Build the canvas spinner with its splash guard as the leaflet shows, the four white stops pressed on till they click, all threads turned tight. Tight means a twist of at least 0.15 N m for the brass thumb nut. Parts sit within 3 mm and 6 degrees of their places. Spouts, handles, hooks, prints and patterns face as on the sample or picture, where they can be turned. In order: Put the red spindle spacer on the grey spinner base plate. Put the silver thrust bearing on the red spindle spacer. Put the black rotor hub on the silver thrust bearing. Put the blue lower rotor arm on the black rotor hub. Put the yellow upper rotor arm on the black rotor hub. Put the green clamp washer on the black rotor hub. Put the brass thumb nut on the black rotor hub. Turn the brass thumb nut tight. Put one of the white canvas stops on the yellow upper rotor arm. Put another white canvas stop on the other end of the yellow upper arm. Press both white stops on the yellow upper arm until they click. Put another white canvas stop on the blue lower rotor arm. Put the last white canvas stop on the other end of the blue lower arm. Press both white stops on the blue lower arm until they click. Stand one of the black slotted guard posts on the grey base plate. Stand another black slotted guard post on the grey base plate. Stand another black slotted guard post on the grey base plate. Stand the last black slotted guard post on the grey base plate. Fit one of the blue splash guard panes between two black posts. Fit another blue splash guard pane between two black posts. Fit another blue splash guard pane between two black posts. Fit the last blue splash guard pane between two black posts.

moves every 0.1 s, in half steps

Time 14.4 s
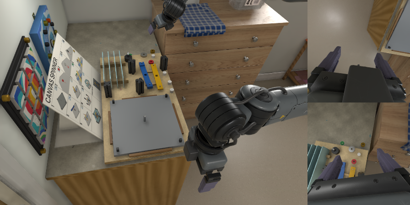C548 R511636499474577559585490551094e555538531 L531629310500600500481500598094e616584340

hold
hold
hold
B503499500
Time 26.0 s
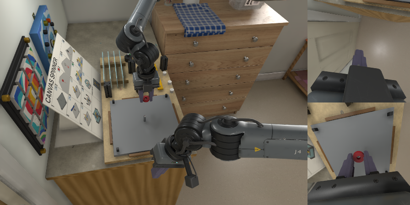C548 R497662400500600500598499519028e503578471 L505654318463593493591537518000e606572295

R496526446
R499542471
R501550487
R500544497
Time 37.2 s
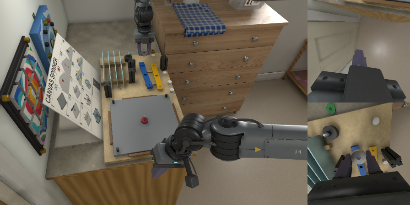C548 R493667485500600500598500519039e519538527 L505654318463593493591537518000e607572295

R501492394
R502492396
R504492394e476546466
R504492394e473548458
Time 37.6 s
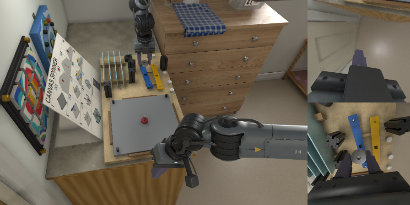C548 R493665462500600500598500518039e515547520 L505654318463593493591537518000e607572295

R501492394
R504492394
R504492394
R502492396
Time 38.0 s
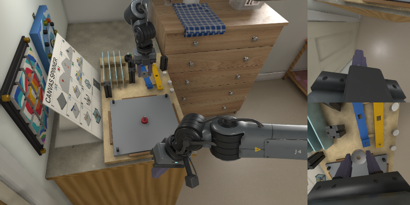C548 R494664438500600500598500518039e510559508 L505654318463593493591537518000e606572295

R502492396
R504490394
R504492394
R504492394
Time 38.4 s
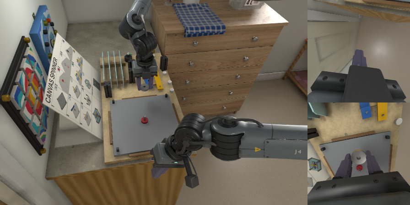C548 R495662415500600500598500519039e506571490 L505654318463593493591537518000e606572295

R503492397
R502494403e481526411
R503498414
R502512433
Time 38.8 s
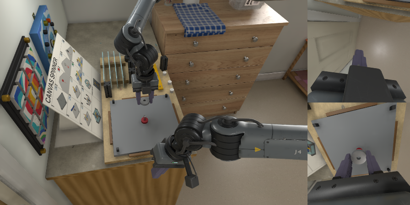C548 R496661395500600500598500518039e502577470 L505654318463593493591537518000e606572295

R504528453
R502542474
R499548488
R499542498
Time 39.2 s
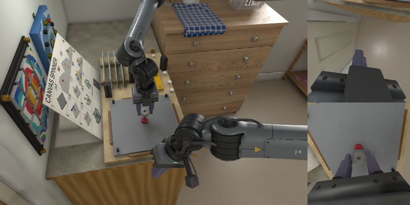C548 R496671390500600500598500518039e503579463 L505654318463593493591537518000e607572295

R500530500
R500516500
hold
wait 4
R500500500
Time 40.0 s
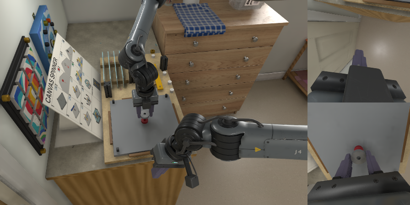C548 R496674389500600500598500519039e503579463 L505654318463593493591537518000e607572295

R500502500
R500504500
R500506500
R500508500
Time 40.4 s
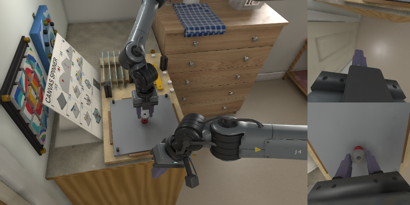C548 R496675390500600500598500518039e503579462 L505654318463593493591537518000e607572295

R500510500
R500510500
R500510500
R500510500
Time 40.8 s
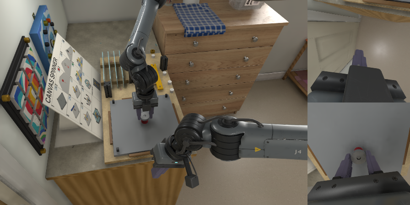C548 R496677390500600500598500518039e503579462 L505654318463593493591537518000e607572295

R500512500
R500512500
R500510500
R500510500
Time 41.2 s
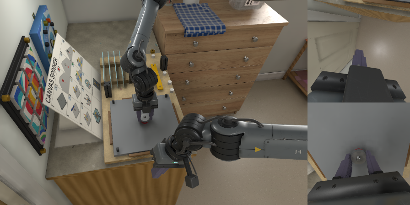C548 R496680390500600500598500518039e503579461 L505654318463593493591537518000e607572295

R500510500
R500510500
R500508500
R500504500
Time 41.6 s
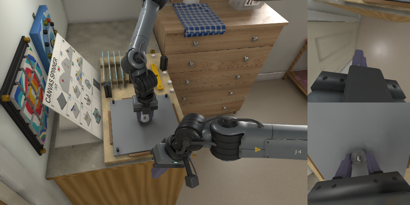C548 R496682390500600500598500518039e503580460 L505654318463593493591537518000e607572295

hold
hold
hold
R500500500500500500513
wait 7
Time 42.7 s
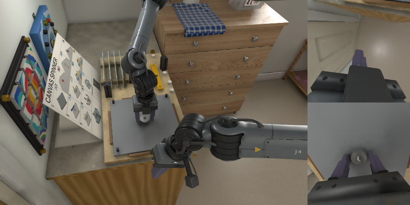C548 R496682390500600500598500518052e503580460 L505654318463593493591537518000e607572295

R500486500
R498470501
R497454510
R495446521
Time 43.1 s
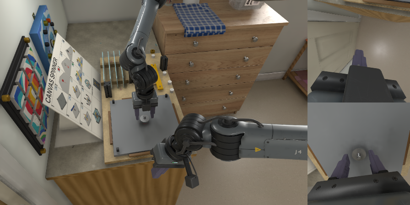C548 R496677390500600500598500519052e503579463 L505654318463593493591537518000e607572295

R490450539500504500500
R487462558500508500500
R483476580500512500500e499478572
R479488595500514500503
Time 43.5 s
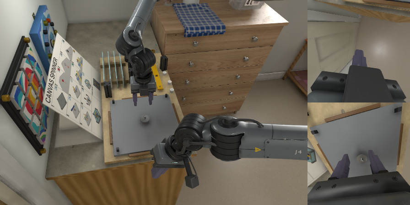C548 R494667400500600499599501514052e503576476 L505654318463593493591537518000e607572295

R475492603500516500500
R476494605502516499500
R476494605502514499500
R475492603500514500500
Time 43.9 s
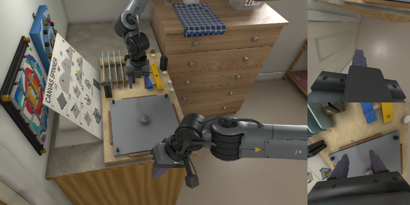C548 R487665426500600500600500501055e506568495 L505654318463593493591537518000e607572295

R476492605500514500500
R476492605500514500500
R476494605500514500500
R476494605500514500503
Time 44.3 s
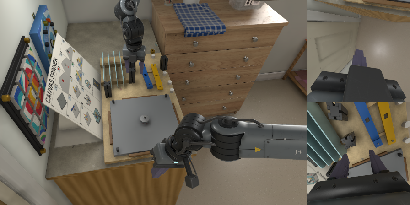C548 R482663449500600500600500490055e510557510 L505654318463593493591537518000e607572295

R475492603500514500500
R476492605500514500500
R476492605500514500500
R476492605500514500500
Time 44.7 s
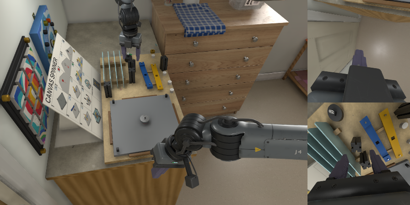C548 R476661472500600500598500480058e514546520 L505654318463593493591537518000e607572295

R477494602500514500500
R476494598500514500500e503460522
R480500583500512500500
R483510566500510500500
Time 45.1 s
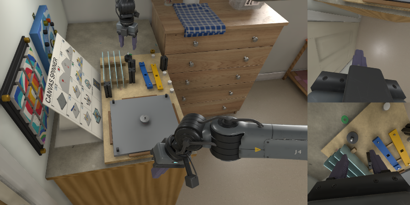C548 R471660494500600500595500470058e515538525 L505654318463593493591537518000e607572295

R492530545500506500503
R495544528
R498542511
R500532503
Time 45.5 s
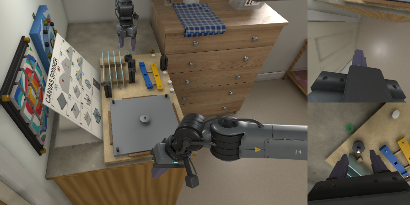C548 R470668500500600500594500467058e515543522 L505654318463593493591537518000e607572295

R498516501
hold
hold
R500500500
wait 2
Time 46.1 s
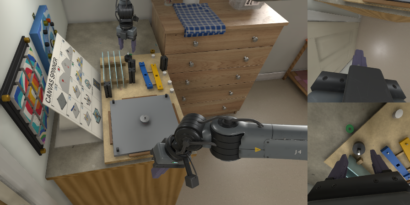C548 R470670501500600500594500467061e514544521 L505654318463593493591537518000e607572295

R500512500
R500526500
R502536499
R502542499500502500500
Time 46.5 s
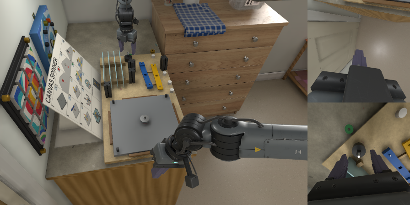C548 R470675501500600500594500467061e514548519 L505654318463593493591537518000e607572295

R500546500
R500544500
R500536500
R500528500
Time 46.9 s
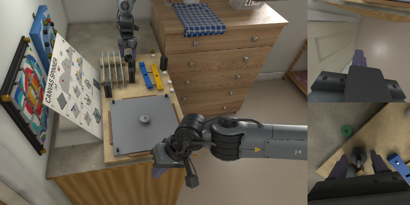C548 R470685501500600500594500466061e513555514 L505654318463593493591537518000e607572295

R500516500
hold
hold
R498500501500500500460
R500500500500500500460
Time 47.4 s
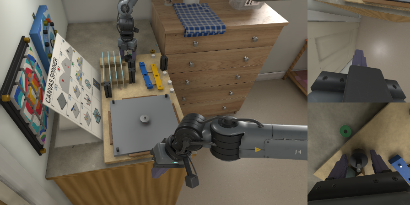C548 R470687501500600500594500466061e512556512 L505654318463593493591537518000e607572295

R500500500500500500460
hold
hold
R499500498500500500460
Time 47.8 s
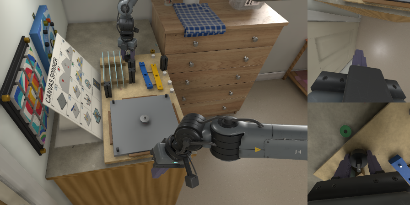C548 R470687501500600500594500466043e512556512 L505654318463593493591537518000e607572295

R500500500500500500490
R500500500500500500490
R500500500500500500490
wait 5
R500486500
R500472500
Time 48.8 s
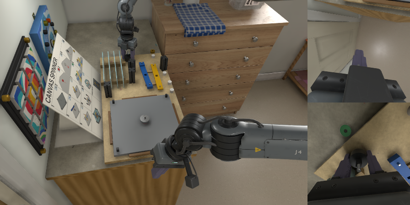C548 R470685501500600500594500466043e513555513 L505654318463593493591537518000e607572295

R500452500
R499438496
R502432489
R505436477
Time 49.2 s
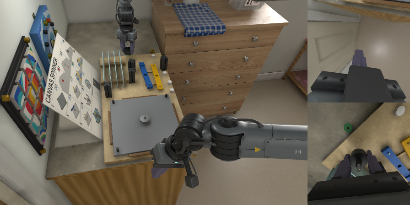C548 R470671499500600500594500466043e514547520 L505654318463593493591537518000e607572295

R509446464500498500500
R511458453499494498500
R515470441499482498500
R515482428500472500500
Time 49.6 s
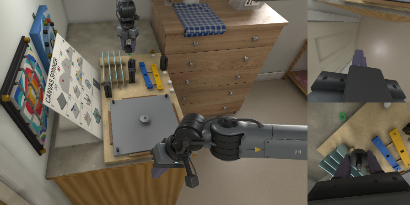C548 R472663489500600500596500473043e515542523 L505654318463593493591537518000e607572295

R519490413500470500500
R522496399500472500500
R525498394500474500500e479534471
R525498394500474500500
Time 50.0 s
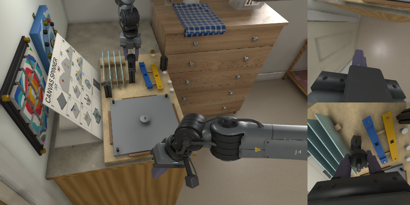C548 R478662468500600500600500494043e512548518 L505654318464593493591537518000e607572295

R522496396500474500500
R524496395499474498500
R524496395499474498500
R524498395500474500500
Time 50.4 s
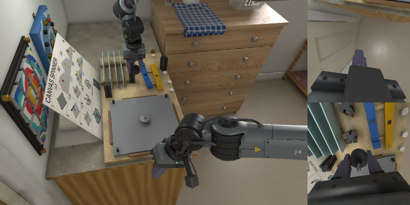C548 R483661445500600500599500515043e507557508 L505654318463593493591537518000e607572295

R525498397500474500500
R525496397500472500500
R524496395500472500500
R525498394500474500500
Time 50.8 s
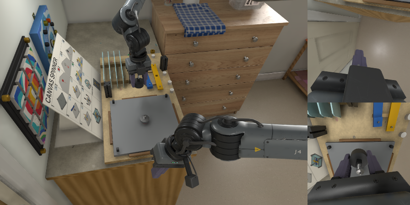C548 R489660419500600500593500537043e502568492 L505654318463593493591537518000e607572295

R524498395500474500500
R523496398500474500500e476526407
R520498410500474500500
R517502427500476500500
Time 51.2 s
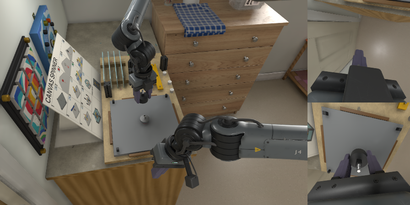C548 R494660398500600500583500555043e498574473 L505654318463593493591537518000e607572295

R514516446500484500500
R510530459
R507542475500498500500
R504548488
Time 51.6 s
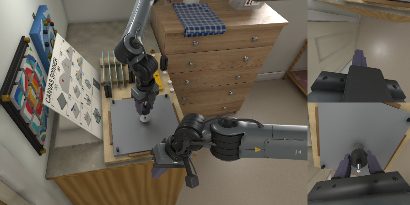C548 R496668390500600500580500560043e498576463 L505654318463593493591537518000e607572295

R500544497
R500532500
R500516500
hold
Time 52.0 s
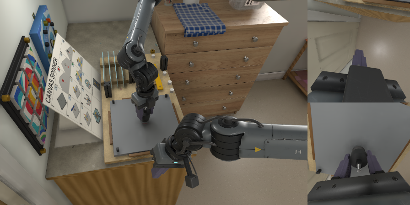C548 R496674390500600500580500560043e499577462 L505654318463593493591537518000e607572295

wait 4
R498500501
R498502501
R498504501
R500506500
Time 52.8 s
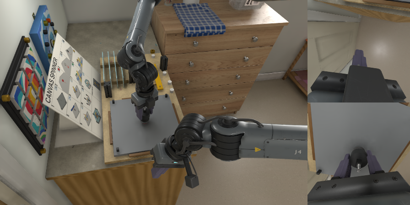C548 R496674390500600500580500560043e499577462 L505654318463593493591537518000e607572295

R500508500
R500510500
R500510500
R500510500
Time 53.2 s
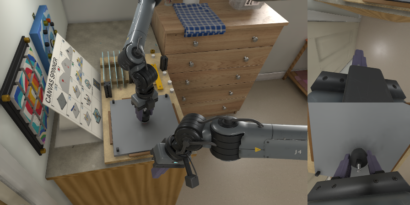C548 R496676390500600500580500560043e499577461 L505654318463593493591537518000e607572295

R500510500
R500510500
R500508500
R500508500
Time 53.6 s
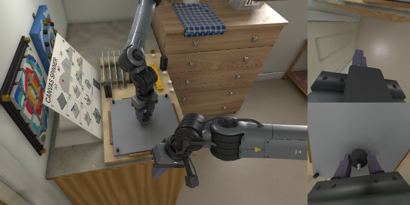C548 R496678390500600500580500560043e500577460 L505654318463593493591537518000e607572295

hold
R500502500
hold
hold
hold
R500500500500500500513
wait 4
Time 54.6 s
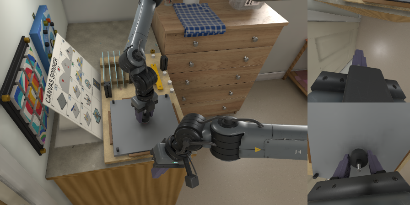C548 R496679390500600500580500560053e500577460 L505654318463593493591537518000e607572295

hold
hold
hold
R500488500
R500472500
